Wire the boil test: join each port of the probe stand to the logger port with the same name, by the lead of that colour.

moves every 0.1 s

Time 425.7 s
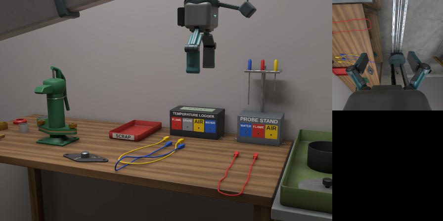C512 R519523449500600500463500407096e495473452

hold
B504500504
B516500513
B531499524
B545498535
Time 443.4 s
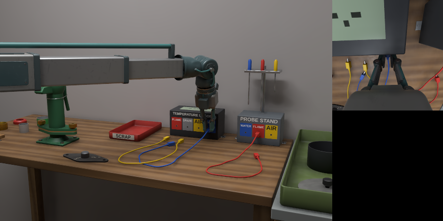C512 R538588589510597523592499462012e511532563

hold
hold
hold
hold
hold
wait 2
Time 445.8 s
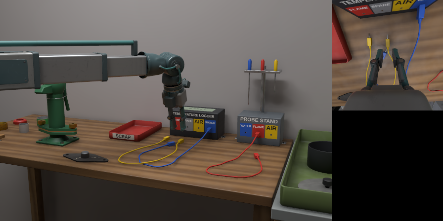C512 R510584578512596524589500455024e483529552

R503513506
R504522510
R505529511499500500500
R504530508
R502524505
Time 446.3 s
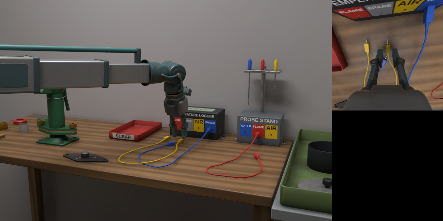C512 R512593582511597523589500455024e484537555

R501516502
hold
R500503500
hold
R500500500500500500476
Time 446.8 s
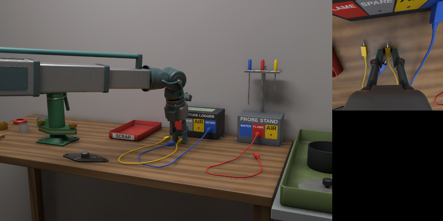C512 R512597582512597523589500455024e485540556

hold
hold
hold
hold
hold
hold
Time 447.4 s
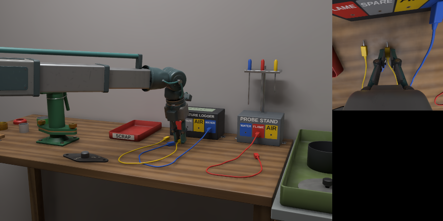C512 R512597582512597523589500455012e485540556

hold
hold
hold
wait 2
R501491500500499500500
R503482501500498500500
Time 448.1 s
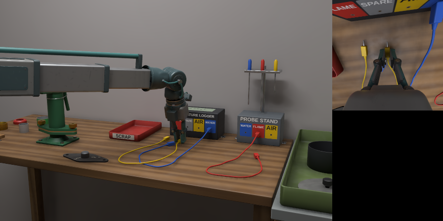C512 R512597582511597523589500455012e485540556

R514476503500497500500
R525477506500495500500
R533486510500495500500
R533493513500495500500
R525498514
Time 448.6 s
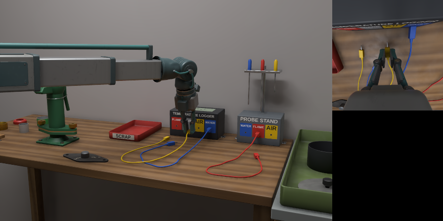C512 R522589585510597523592500461012e495533559

R516500512
R507500508
hold
hold
hold
hold
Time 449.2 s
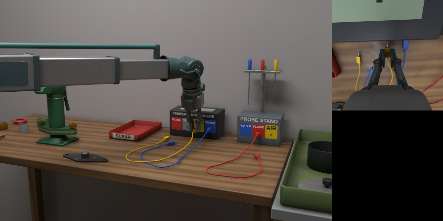C512 R526589588510597524592500462012e499533562

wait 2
R501500503
R503501506
R505501510
R506500512
R506500513
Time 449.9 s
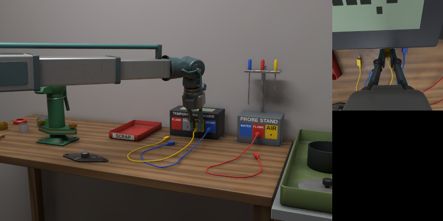C512 R527589591510597523592500462012e501533564

R506500515
R506500516
R506501516
R504501510
R503501505502500499500
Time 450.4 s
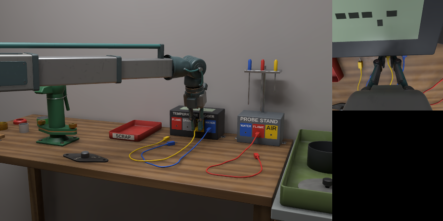C512 R528589593509597522592500461012e502533568

R501501501
R500501498
R499501498
hold
hold
R499500499500500500512
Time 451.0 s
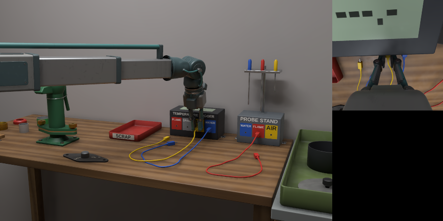C512 R528589593510597524592500461012e501533566

hold
hold
R499500499
hold
hold
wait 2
